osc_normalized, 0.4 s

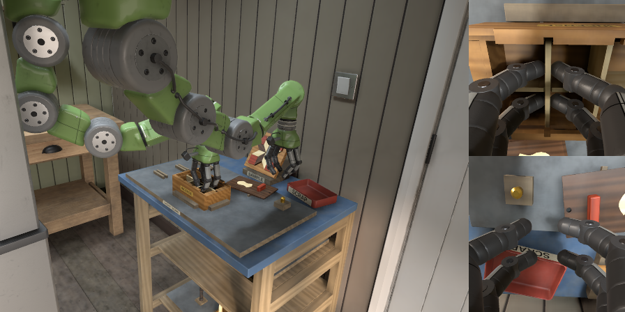R 650 -135 920, 0 0 -100, -3 100 0, 24, tips 18 -21 145, 18 18 145, -18 18 145, -18 -18 145. L 464 35 863, -1 -1 -100, 8 100 -1, 3, tips 19 10 147, 18 -9 147, -18 -8 147, -18 11 146. Base. Camera -212 -707 1347, 69 63 -35, 69 -72 5

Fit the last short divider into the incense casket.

[-0.006, 0.032, -0.011, 0.001, 0.001, 0.007, 0.43, 0.000, -0.029, 0.013, 0.000, 0.045, 0.012, 0.000, 0.045, 0.012, 0.000, -0.045, 0.012, -0.001, -0.003, 0.057, 0.000, 0.000, 0.000, 0.46, 0.000, 0.104, 0.001, 0.000, -0.111, 0.001, 0.000, -0.117, 0.001, 0.000, 0.107, 0.007, 0.000, 0.000, 0.000]
